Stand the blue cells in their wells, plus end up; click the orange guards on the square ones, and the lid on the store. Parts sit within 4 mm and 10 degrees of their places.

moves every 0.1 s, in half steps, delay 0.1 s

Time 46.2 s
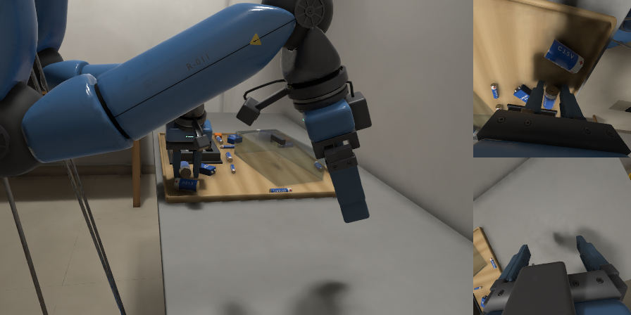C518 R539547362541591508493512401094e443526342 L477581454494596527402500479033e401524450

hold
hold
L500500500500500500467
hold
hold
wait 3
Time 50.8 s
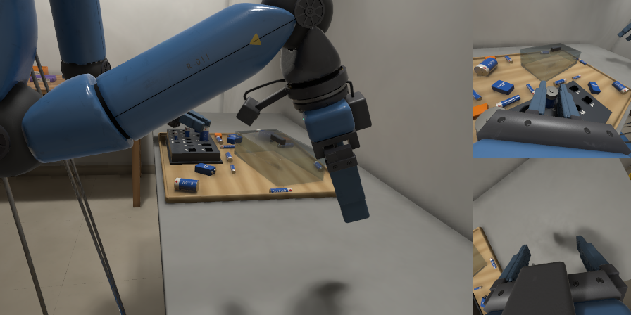C518 R539547362541591508493512401094e443526342 L484566510585528455454500411024e421525461

L499510498
L499510498
hold
L500500500501500502500
hold
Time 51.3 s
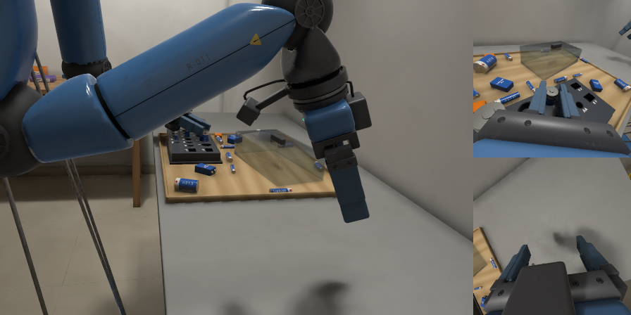C518 R539547362541591508493512401094e443526342 L484568510585528455454500411024e421525462

hold
L497500499499500498510
L497500499499500498505
L500500500500500500500
hold
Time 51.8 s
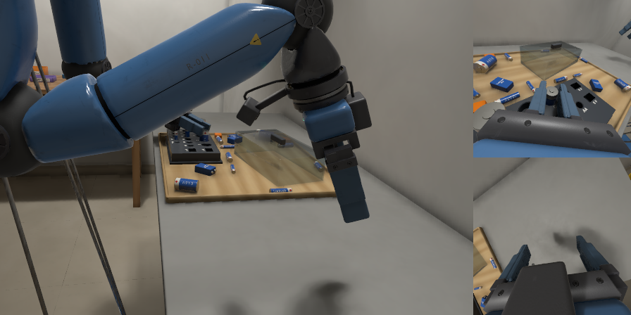C518 R539547362541591508493512401094e443526342 L484568510585528455454500411025e421525462

L500496500
L500480500503500501500
L503470497506502504500
L512478487520510511500
L521490476534518520500
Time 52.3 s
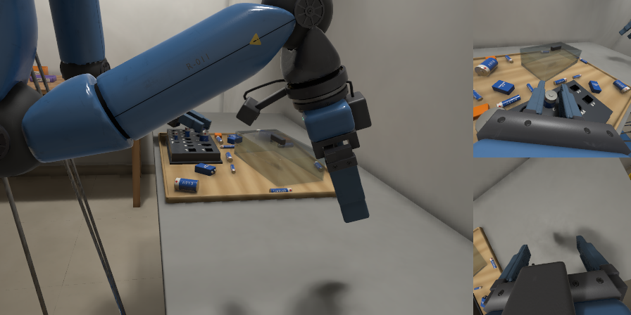C518 R539547362541591508493512401094e443526342 L484565509584530456453501412029e421525460

L526500468545524529500
L527506465551528535500
L524506464553528539500
L520506466552528537500
L519506468551528535500
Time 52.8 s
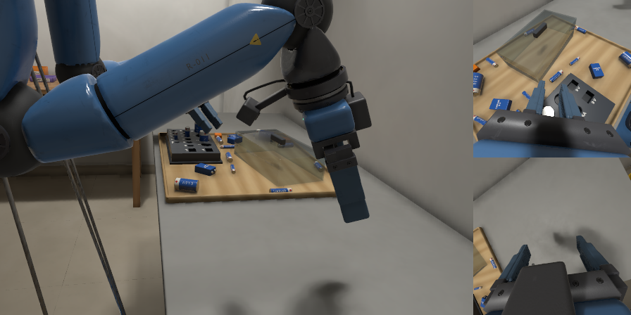C518 R539547362541591508493512401094e443526342 L491565501560570460432518429029e421526452

L520506470551528535500
L520506470549528536500
L519506473549528534500
L521506476549528534500
L521510478549528534500
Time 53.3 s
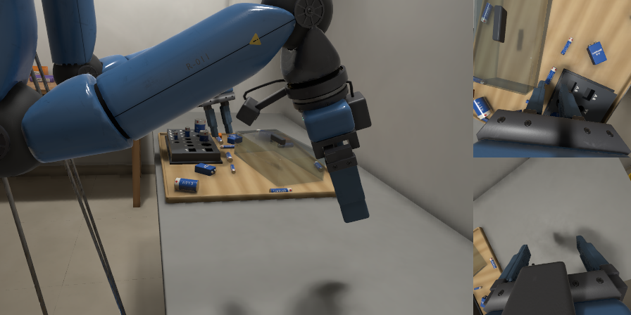C518 R539547362541591508493512401094e443526342 L496567493523597491410518461029e421526449

L520512481545526531500
L518516486539522527500
L510524492525514518500
L503528497513508510500
L500518500
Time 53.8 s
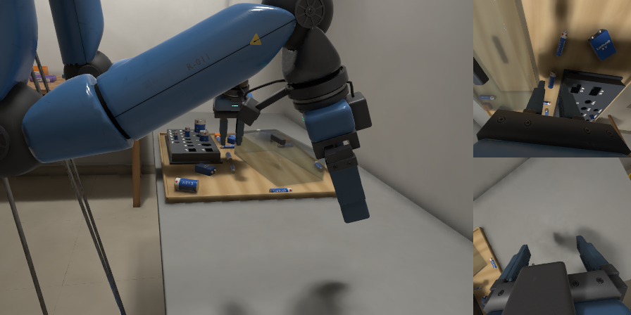C518 R539547362541591508493512401094e443526342 L501571488498597526401502486029e427526450

hold
hold
hold
hold
hold
hold
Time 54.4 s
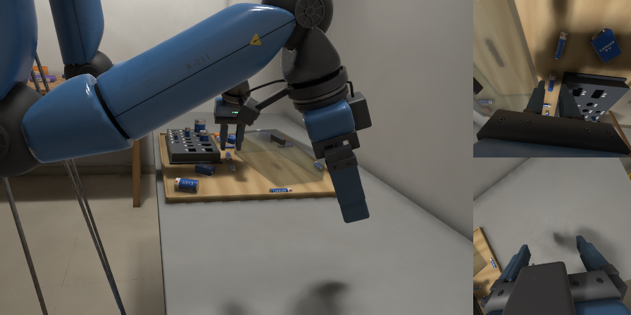C518 R539547362541591508493512401094e443526342 L502573488497596528401501487029e427526450

L500510500500500500489
L501520497498498501500
L501524497
L500524500
L500522500
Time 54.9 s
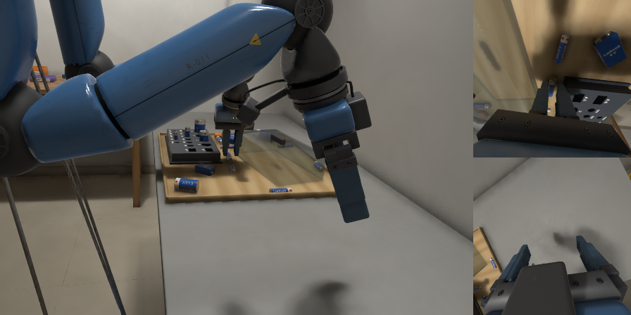C518 R539547362541591508493512401094e443526342 L502578488496596527401500486018e427526450

L500518500
L500512500
L500506500
L500502500
L500500500501500502500
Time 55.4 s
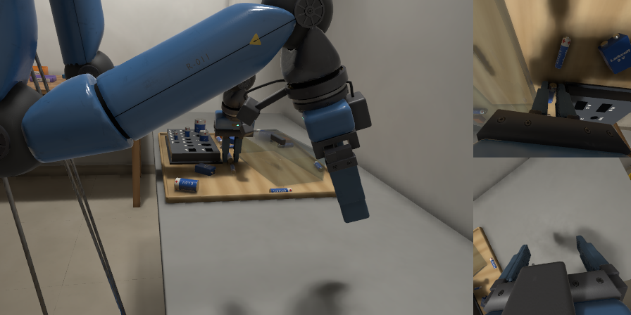C518 R539547362541591508493512401094e443526342 L502581488497596527401500486018e427526450

hold
hold
L497500499500500500482
hold
L500500500
